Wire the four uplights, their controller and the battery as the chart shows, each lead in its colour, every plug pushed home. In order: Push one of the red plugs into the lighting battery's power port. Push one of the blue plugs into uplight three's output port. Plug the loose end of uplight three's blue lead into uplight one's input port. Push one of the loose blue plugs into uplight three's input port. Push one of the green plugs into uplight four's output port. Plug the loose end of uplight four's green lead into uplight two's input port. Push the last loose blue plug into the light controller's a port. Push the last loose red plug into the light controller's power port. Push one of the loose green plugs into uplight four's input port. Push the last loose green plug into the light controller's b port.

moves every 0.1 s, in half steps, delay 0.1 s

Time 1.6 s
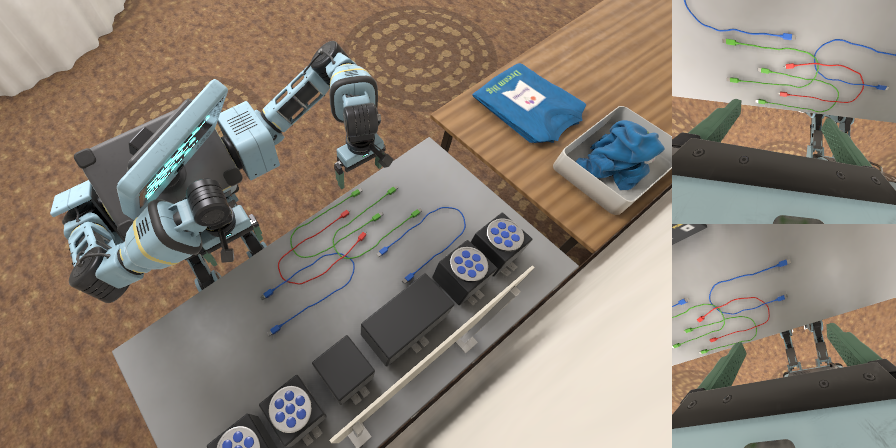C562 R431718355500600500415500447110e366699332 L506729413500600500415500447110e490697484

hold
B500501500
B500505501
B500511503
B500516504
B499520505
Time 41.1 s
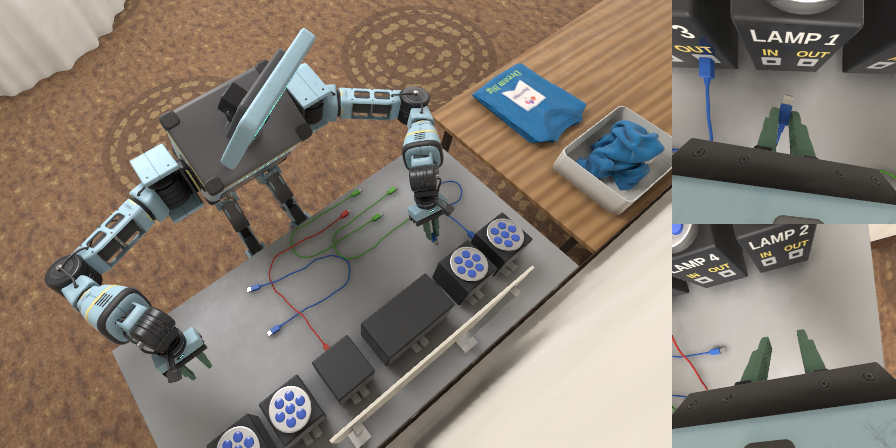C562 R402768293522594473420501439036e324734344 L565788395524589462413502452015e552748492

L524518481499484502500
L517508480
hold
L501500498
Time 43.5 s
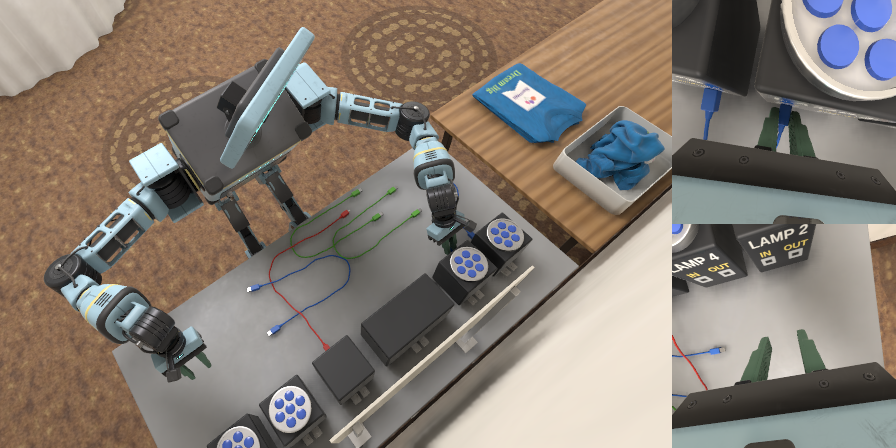C562 R402768293522594473420501440036e324734344 L578793384527590466421500439015e551750478

hold
hold
L500502500
L500502500500500500521
hold
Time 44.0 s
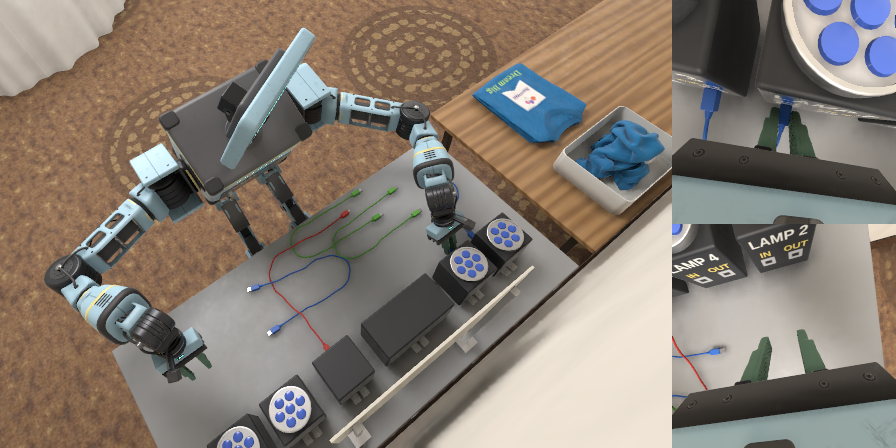C562 R402768293521594473420501440036e324734344 L578793384528589464421500439015e551750479

hold
hold
L499496502
L493480505
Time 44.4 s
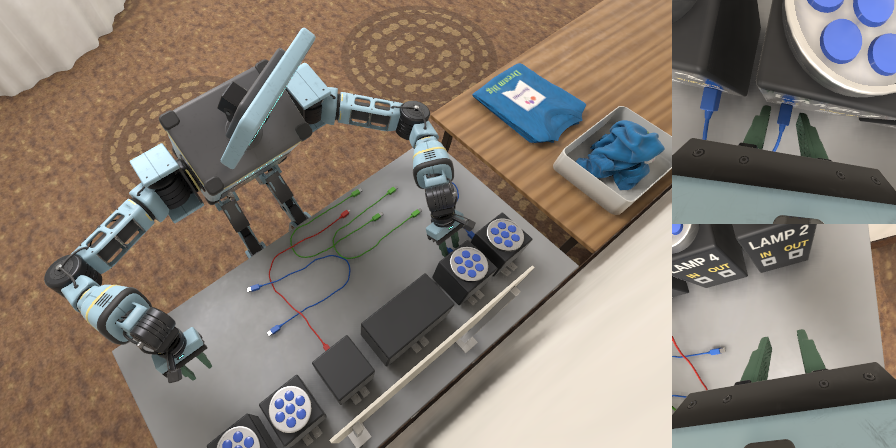C562 R402768293521594473420501439036e324734344 L578794384528589464421500439036e551751479

L485460508
L461448508502512501500
L434448506502524501500
L415458500502532501500e504478511
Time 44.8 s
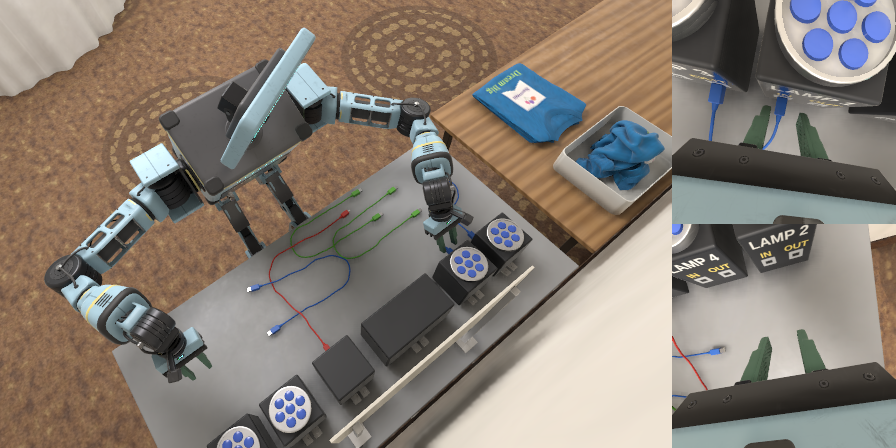C562 R402768293521594473420501439036e324734344 L574786386526589464419500442036e551748481

L406472495502534501500
L400482489503534503500
L397486487503536503500
L398490485502536501500
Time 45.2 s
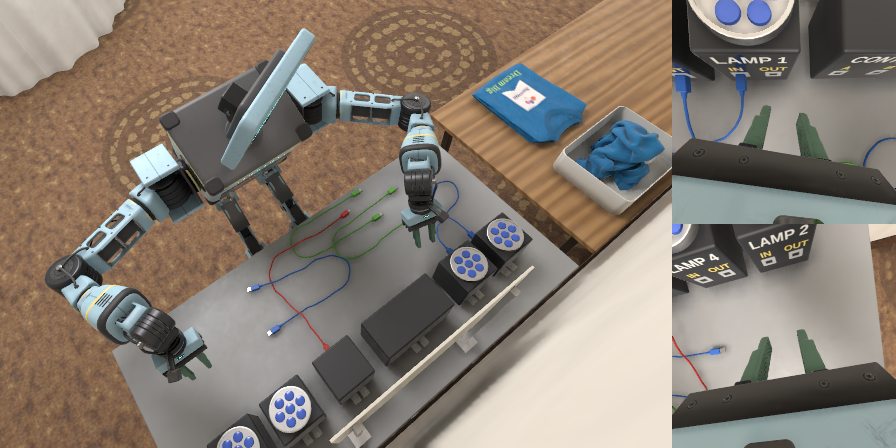C562 R402768293521594473420501439036e324734344 L554779385516590459407500463036e552745482

L400492487502534501500
L398494485503534503500e495496469
L398496482503536500500e493494462
L400498481503536500500e490498454
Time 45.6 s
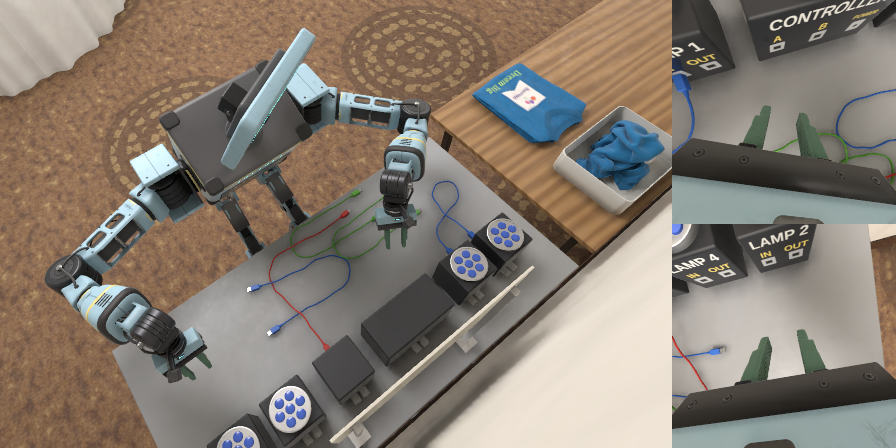C562 R402768293521594473420501439036e324734344 L531777381504591458401500490036e551745476

L401500482502534501500e488502453
L401500482502534501500e484502446
L401502482503534500500e482502444
L400502481503534500500e478500440
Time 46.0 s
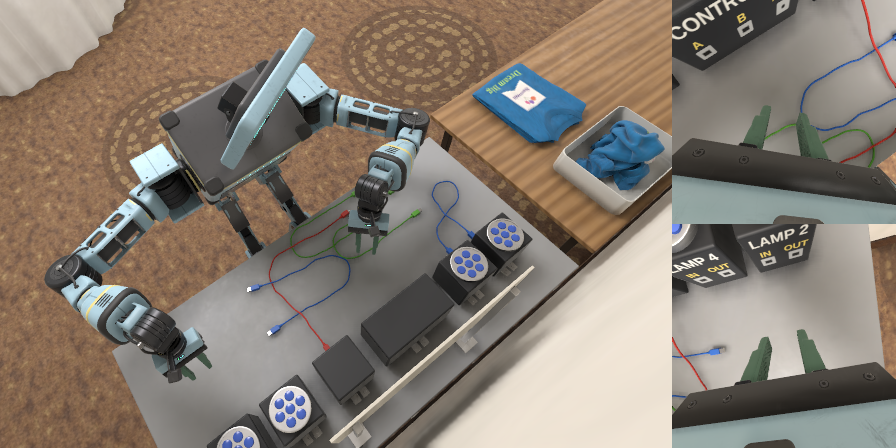C562 R402768293521594473420501440036e324734344 L509777377493591460401500517036e548745465

L398502480502534501500
L401502479500536500500
L401504479501536498500
L399506478503534500500
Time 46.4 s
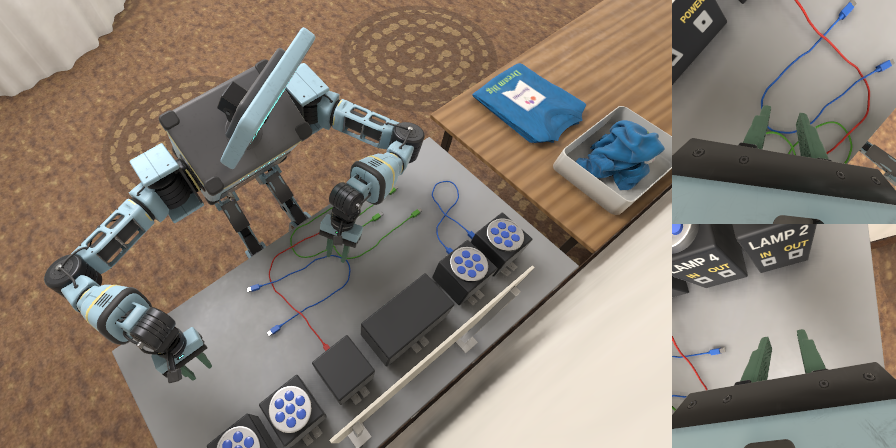C562 R402768293521594473420501440036e324734344 L487777373483592465409500542036e542745451

L401506479502534501500e455498436
L401508479500534500500
L401510479500534497500
L401512479501534498500
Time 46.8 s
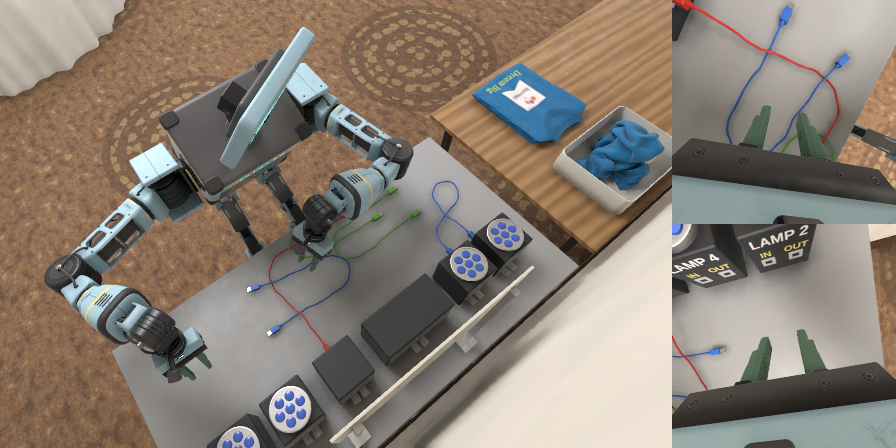C562 R402768293521594473420501440036e324733344 L464779368475593472424499565036e531745436

L402514478501534498500
L402518478501536498500
L404520479500536500500
L412524482498534499500e431504458
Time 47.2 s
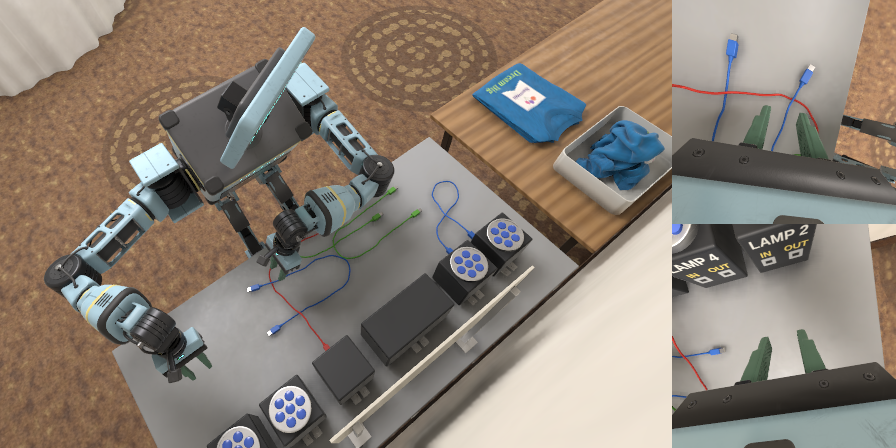C562 R402768293521594473420501440036e324733344 L442782363470594481444499583036e516747422

L422528482498532499500
L447530488498522499500
L471528493500512500500
L490518496500506500500
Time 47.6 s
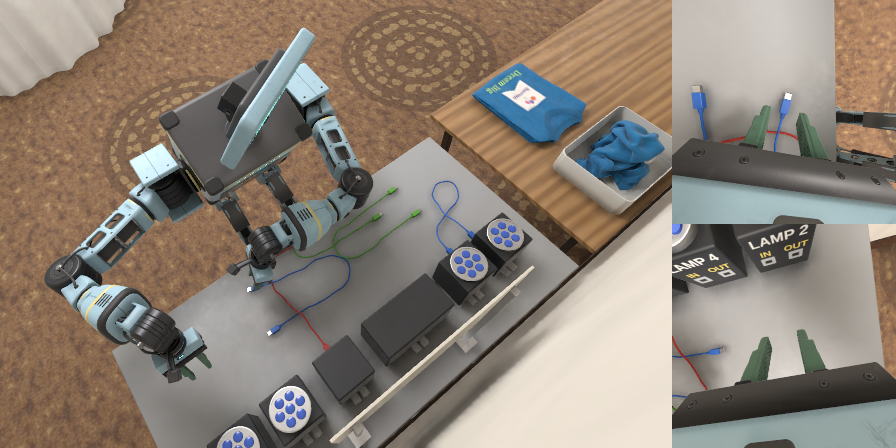C562 R402768293521594473420501440036e324734344 L426788359467594488465499594036e502749414

hold
L500500500
hold
L500502500
L502518504
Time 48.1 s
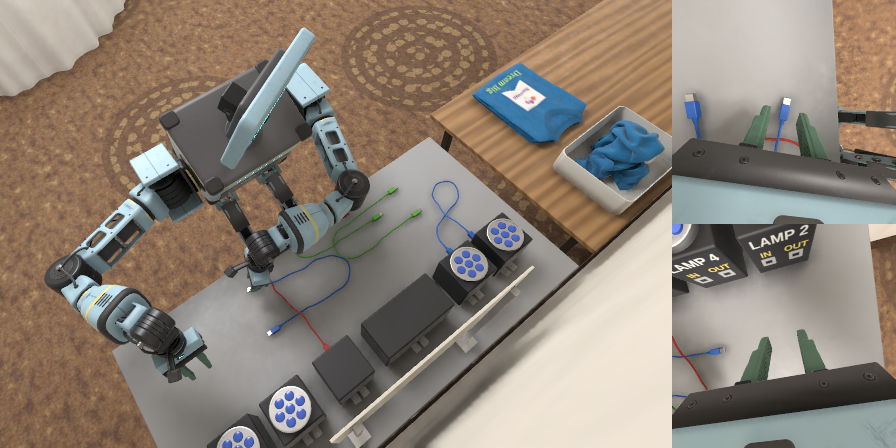C562 R402768293521594473420501439036e324734344 L424791359467594489467499594036e500750414

L502534507501502498500
L502546507
L500550506
L500540503
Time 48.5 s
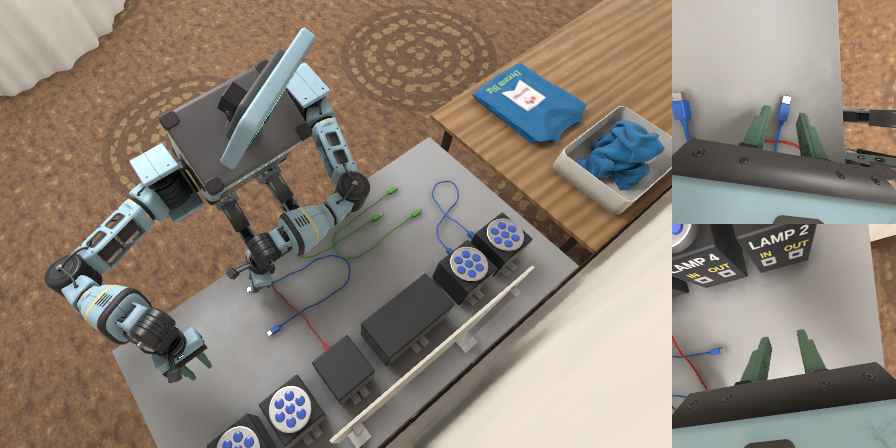C562 R402768293521594473420501439036e324734344 L425797360468594490468499595036e501754415

L500528500
L500514500
hold
L500500500
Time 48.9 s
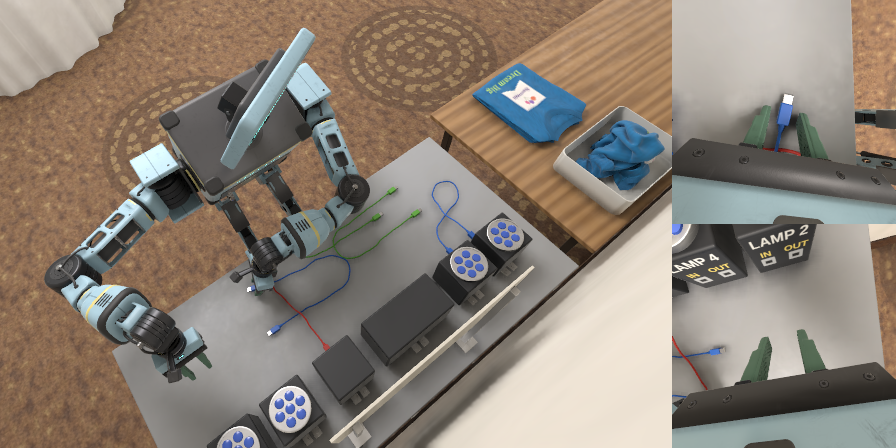C562 R402768293521594473420501439036e324734344 L425804360468594490468499595036e501757415

hold
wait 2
L500500500500500500464
hold
hold
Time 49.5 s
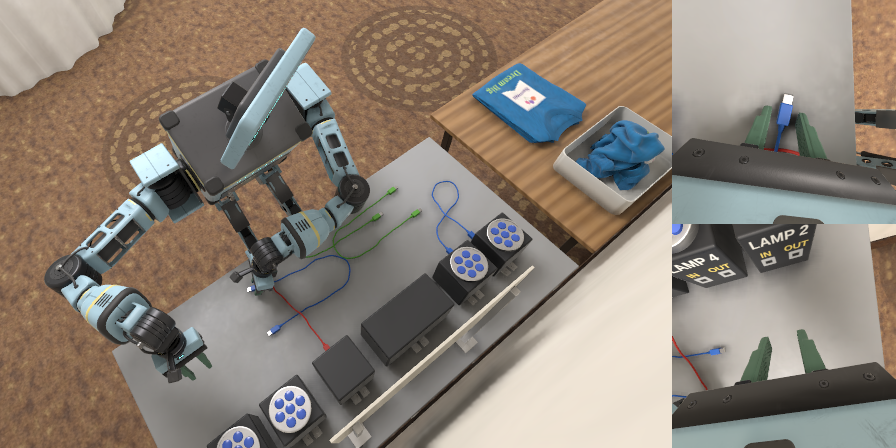C562 R402768293521594473420501439036e324734344 L425804360468594490468499595026e501757415

hold
hold
hold
L504490501
L514470505500496500500e519476503
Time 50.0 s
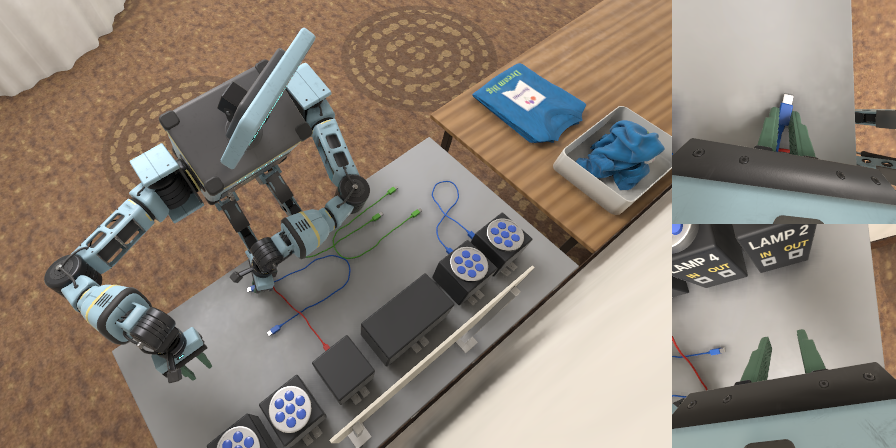C562 R402768293521594473420501439036e324734344 L425804360468594490468499595015e501757415

L533456513500486500500e536470510
L560454523500476500500
L578458529500472500500
L590466531501472498500
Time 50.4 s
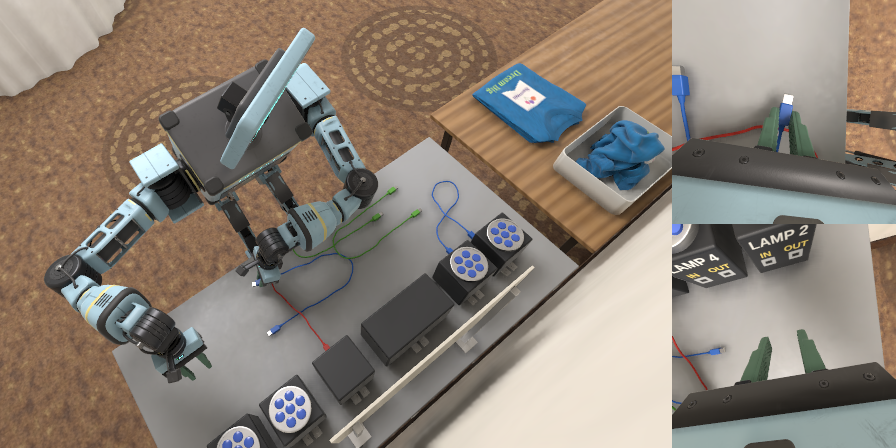C562 R402768293522594473420501439036e324734344 L432796363469594486458500591015e509752418

L594472535501470498500
L596478536500470500500e576486562
L596482536502470501500e572484566
L599484536503470500500
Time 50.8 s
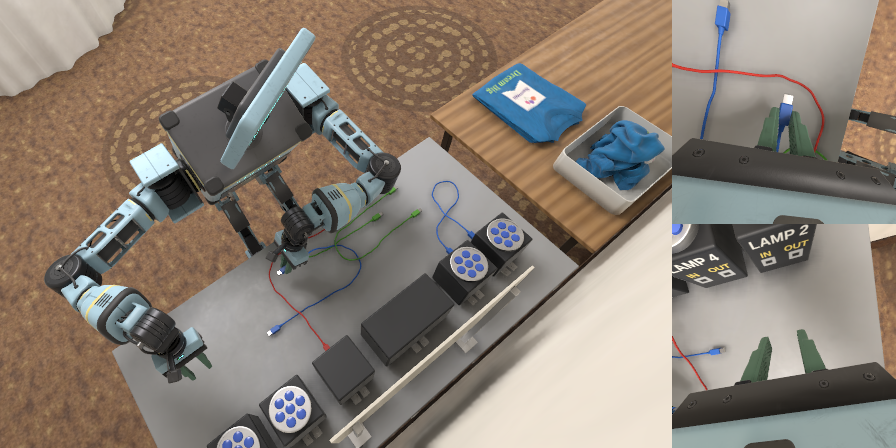C562 R402768293522594473420501439036e324734344 L452789371473594479439501579015e526750430

L597488535501470498500
L597490535500470500500
L596492536500472500500
L597492538501472498500
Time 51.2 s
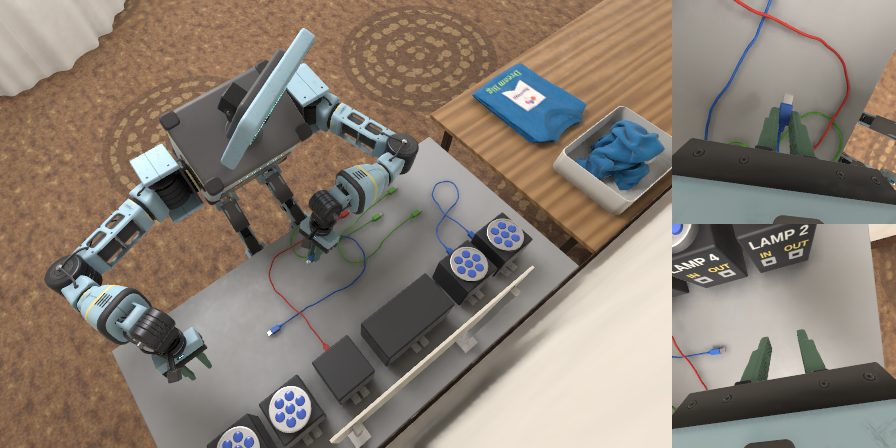C562 R402768293522594473420501439036e324734344 L474786379479594473422500562015e540748447

L599494536501470498500
L597494535500470500500e531490580
L597496535500470500500e527488582
L597498535500470500500e519492578
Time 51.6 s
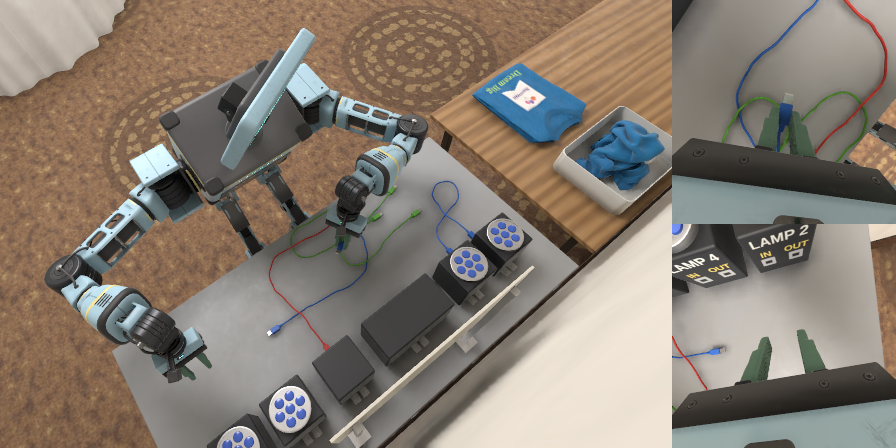C562 R402768293522594473420501439036e324734344 L496784387485594469410500543015e548747465

L600498535500470500500e515494577
L599498533501470498500
L599500536501470498500
L597502535500470500500
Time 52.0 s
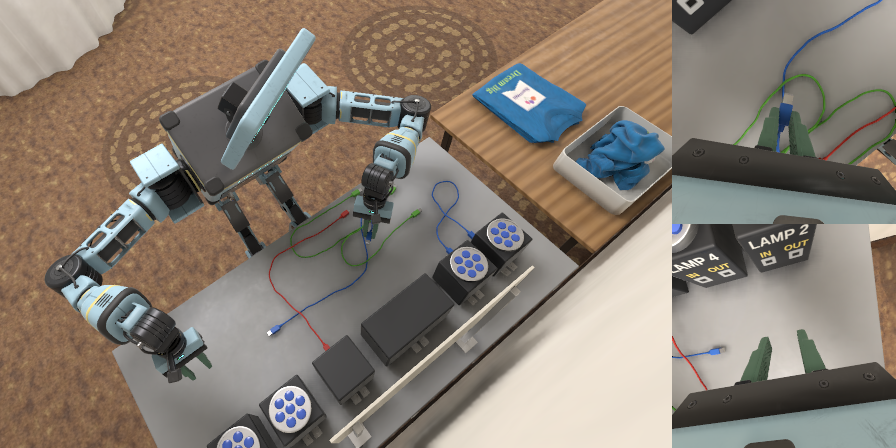C562 R402768293521594473420501439036e324734344 L518784395493594467402500521015e552746482

L599502533500470500500
L600502535500470497500
L600504535500470497500e496492550
L599506533500470500500e496490544
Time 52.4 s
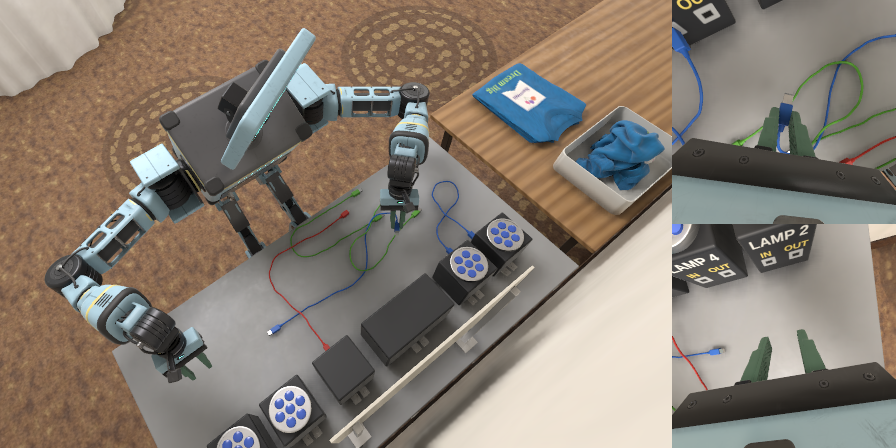C562 R402768293522594473420501439036e324734344 L539784403501594466400500498015e552746496

L599506533500470500500
L599508533501470498500
L600508532501470498500
L598512531498470499500
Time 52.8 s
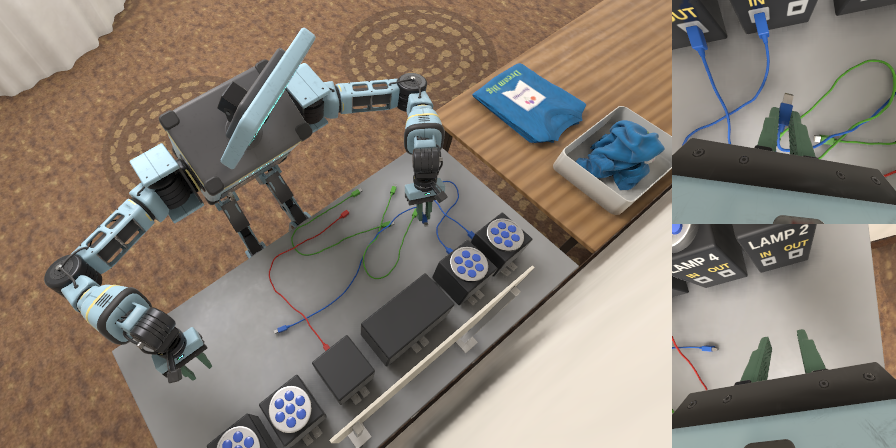C562 R402768293521594473420501439036e324734344 L561785411509594467403500475015e551745504

L600512529498468499500
L601514528501468498500
L598518519501470498500e502498489
L591522511500470497500
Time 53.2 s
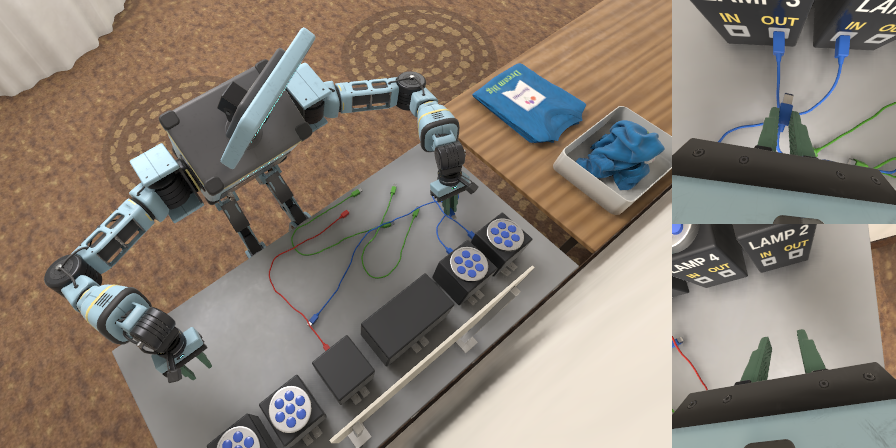C562 R402768293522594473420501439036e324734344 L583788417516594470412500453015e551745506

L574520501500476497500
L549514487498488499500
L526508483
L509502489
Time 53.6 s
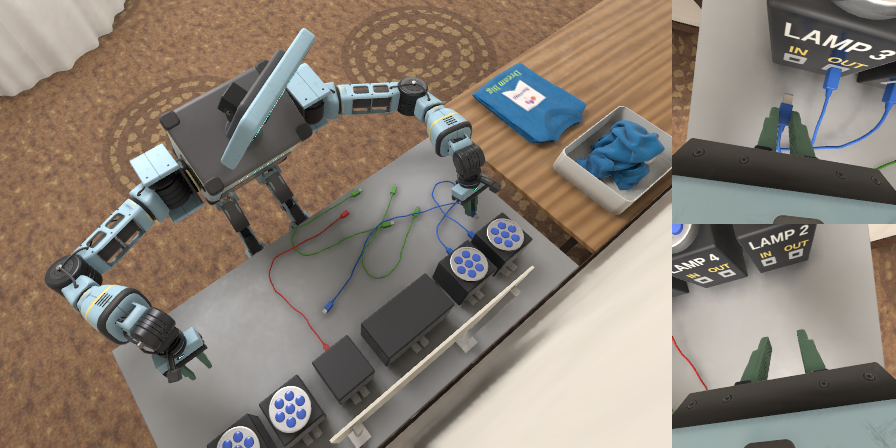C562 R402768293521594473420501440036e324734344 L600792418521594473421500439015e552746500

L503500497501500498500
hold
L498500499
L504502490499500502500
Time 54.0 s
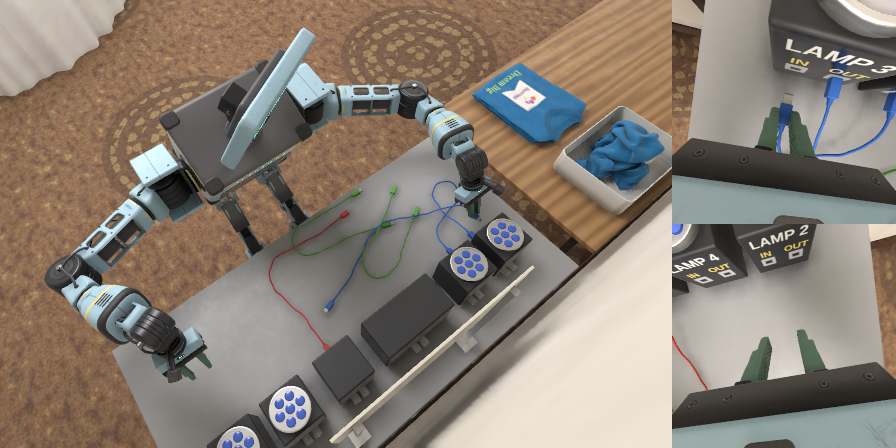C562 R402768293521594473420501439036e324734344 L601793416522594473421501439015e552746498

L514504475
L519506469499500502500
L518504473
L513502482
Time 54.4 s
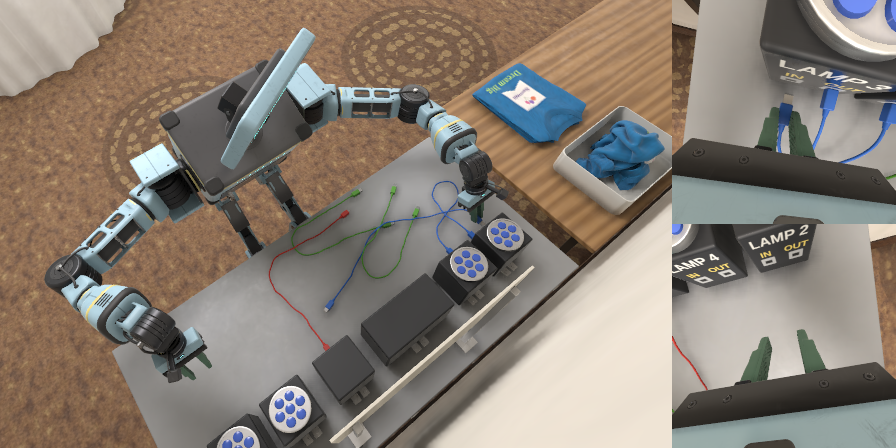C562 R402768293521594473420501440036e324734344 L603794412521594473421500439015e552747493

L508500491
L505502494
L507504495
L507504492
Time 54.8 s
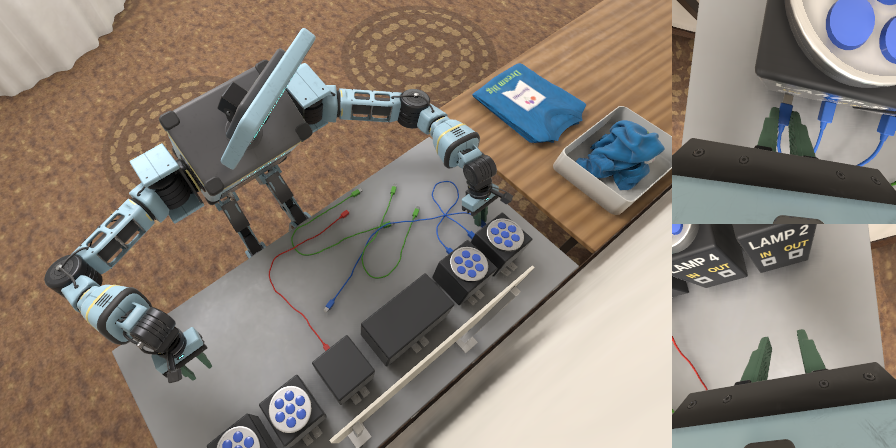C562 R402768293521594473420501439036e324734344 L605794409521594472421499439015e552748489

L506502490
L512502484
L517502478
L517502478
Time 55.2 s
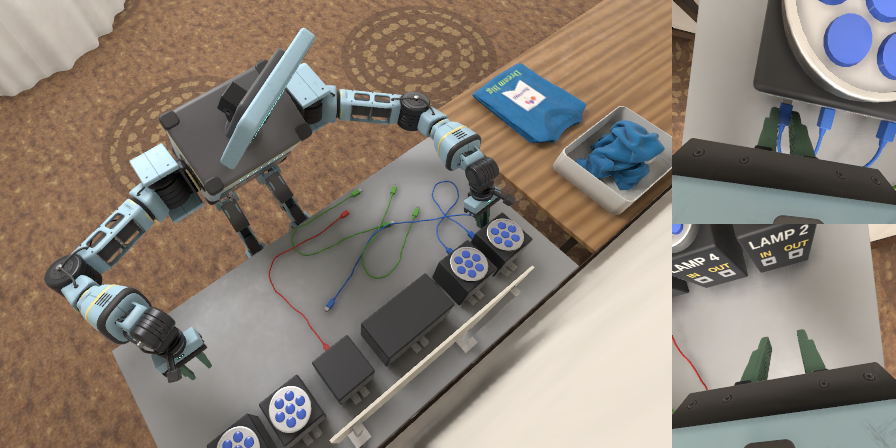C562 R402768293522594473420501439036e324734344 L607794408521594472421499439015e552748485

L513502482
hold
hold
L505502494
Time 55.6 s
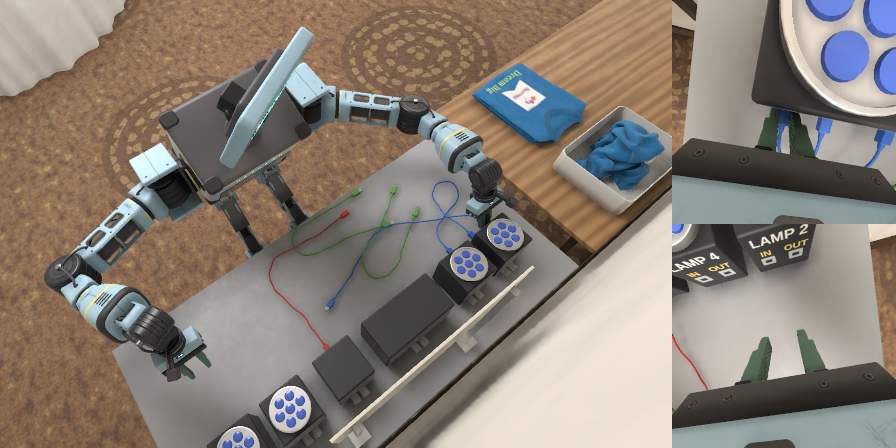C562 R402767293522594473420501439036e325734344 L608794407519595474421499439015e552747482

L499502502
L499502502
hold
hold
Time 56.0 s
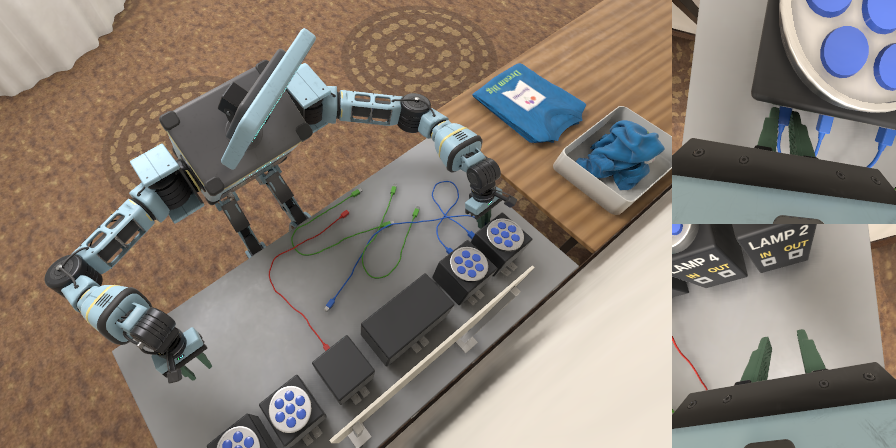C562 R402768293521594473420501440036e324734344 L608794407521594472421500439015e552748485

hold
L498502499500500500500
L499502502500500500521
L499502502
hold
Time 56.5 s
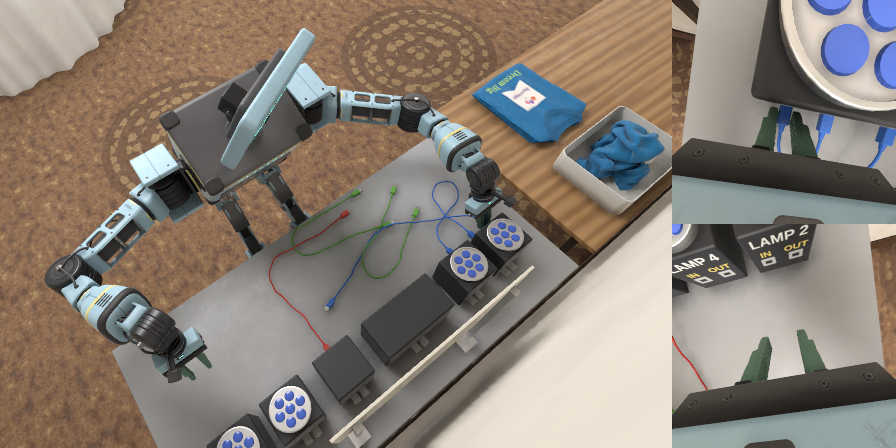C562 R402768293521594473420501440036e324734344 L607794407521594472421500438026e552748485

hold
L500496500
L497482503
L493464508
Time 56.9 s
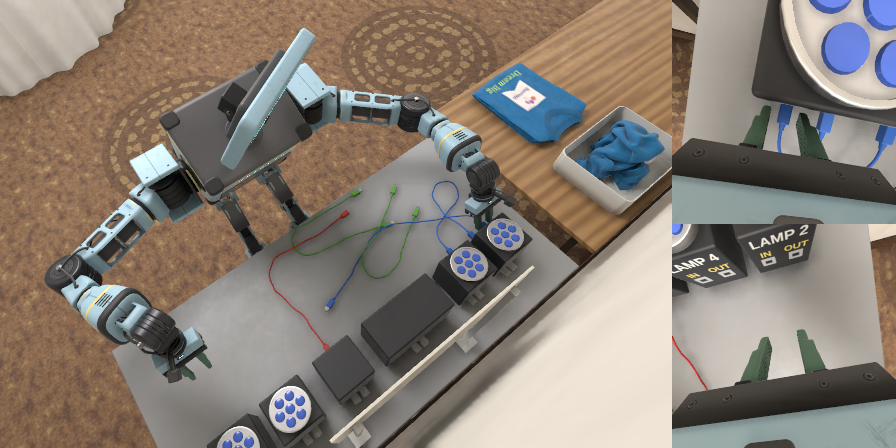C562 R402768293521594473420501439036e324734344 L607794407521594472421500439036e552748485

L487446518e503472524
L479436530
L470436543
L461442551502500501500
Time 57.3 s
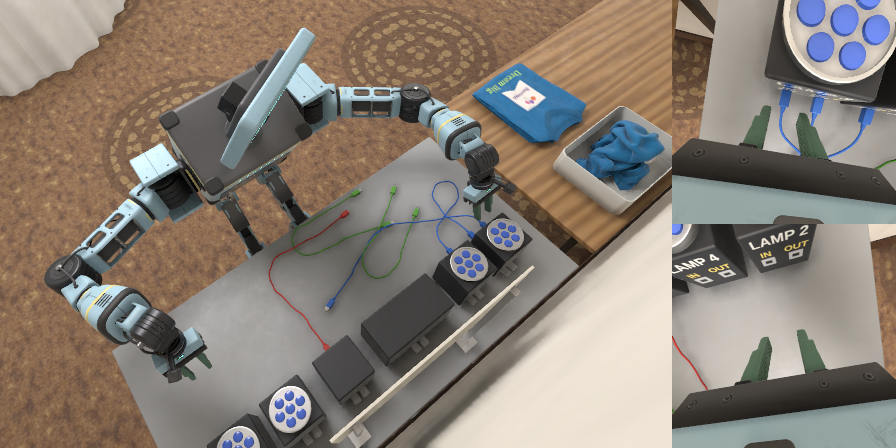C562 R402768293521594473420501439036e324734344 L604781412521594472421500439036e552743491

L454450558
L451458561
L456468560500500503500
L459476552
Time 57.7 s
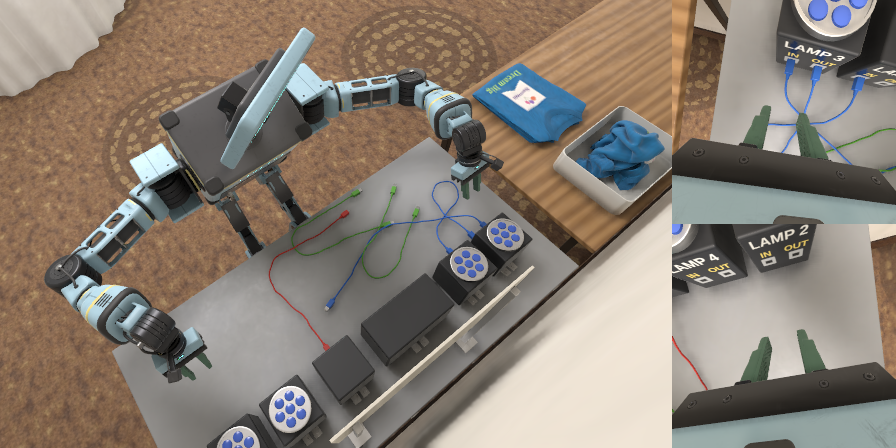C562 R402768293522594473420501439036e324734344 L594771425521594473421500438036e551740505

L469484542
L479490527502500501500
L488494514
hold
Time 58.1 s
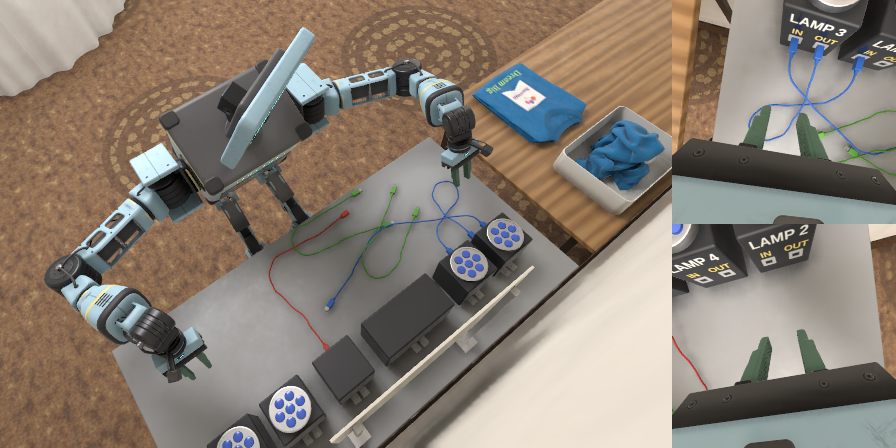C562 R402768293522594473420501439036e324734344 L587767433521594473421500438036e549739515

hold
hold
B500502500
B500507500
B500513500
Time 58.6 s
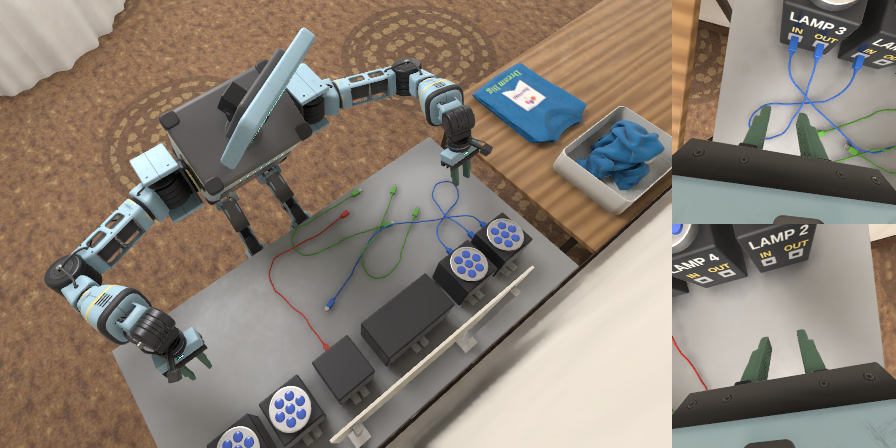C562 R402768293522594473420501440036e325734344 L587767433520594473421500438036e549739516

B500519500
B500524500
B500529500
B500532500
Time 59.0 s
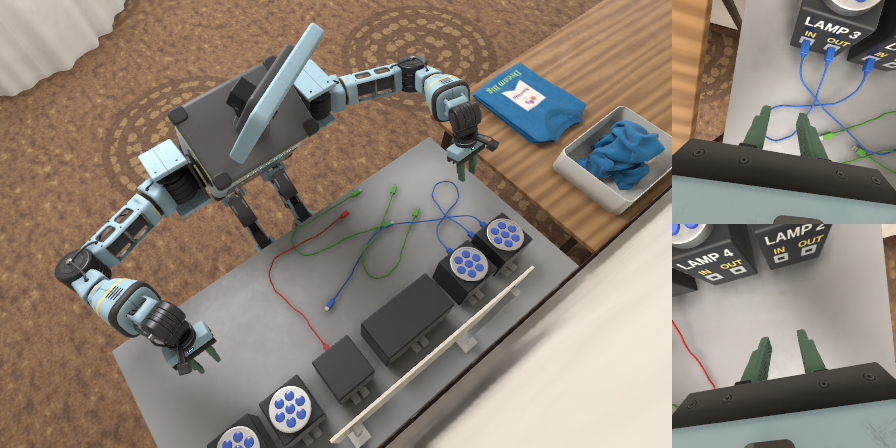C562 R408768298522594473420501439036e331734349 L593767438520594473421500438036e555739520

B500533499
B501533499
B501532500
B500530500
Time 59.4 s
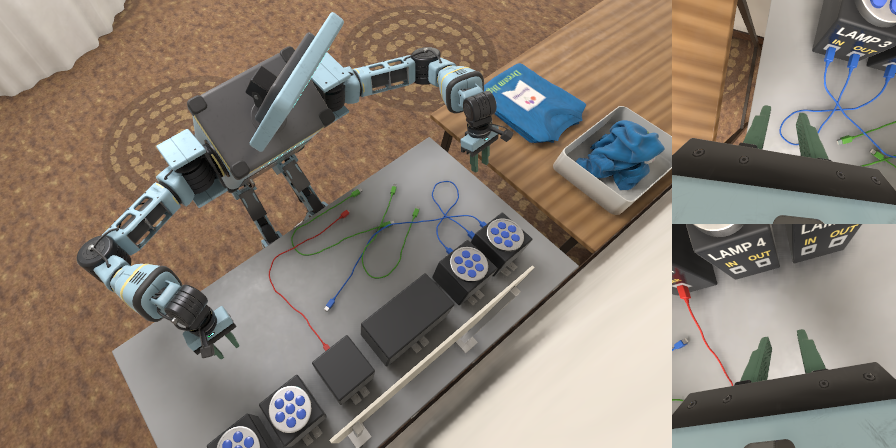C562 R420768306521594473420501440036e342734358 L605767446520594473421499439036e567739529

B500526500
B500520500
B500514500
B500508500
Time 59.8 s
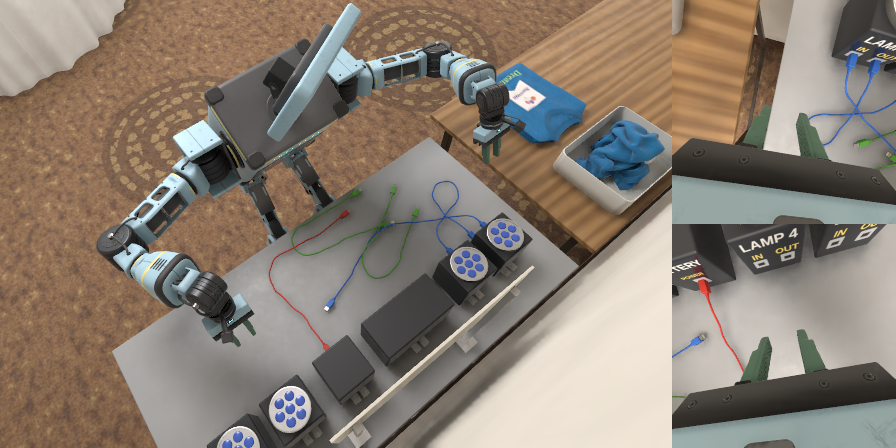C562 R430767314521594473420501440036e352734364 L615768454520594473421499439036e576739536

hold
hold
hold
hold
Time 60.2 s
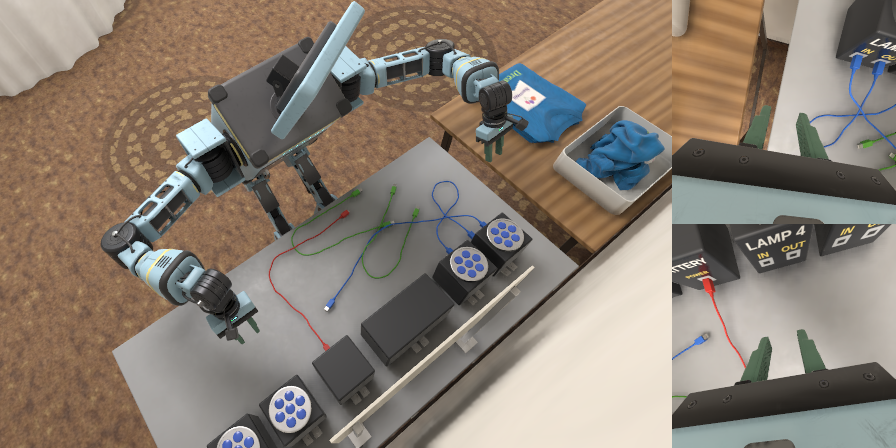C562 R431768315521594473420501440036e353734366 L616767455520594473421499439036e578739537

hold
hold
hold
R514500518500486500500
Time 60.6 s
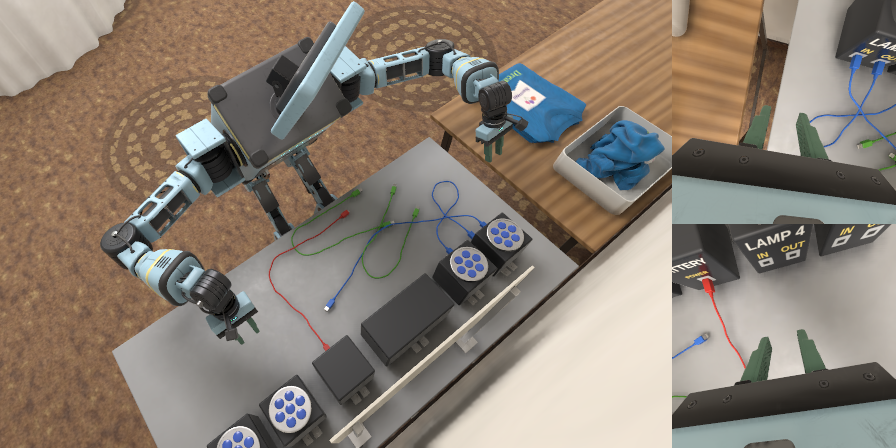C562 R431768315521594473420501440036e353734366 L616767455520594473421499439036e578739537

R529502536500470500500
R543502554500464500500
R554504569500464500500
R562504575500464500500
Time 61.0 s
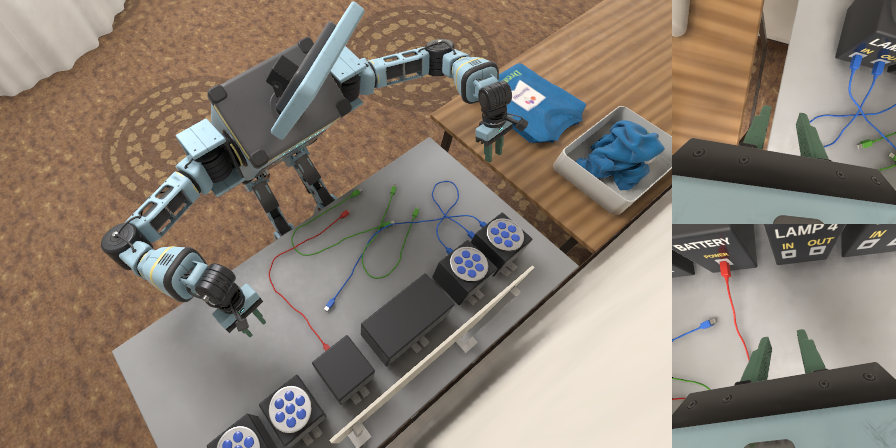C562 R437768322526594477432501426036e354734365 L616767455520594473421500439036e578739537

R563504577500466500500
R563504580500466500500e530492487
R562506578500464500500e533488487
R563506580501464498500
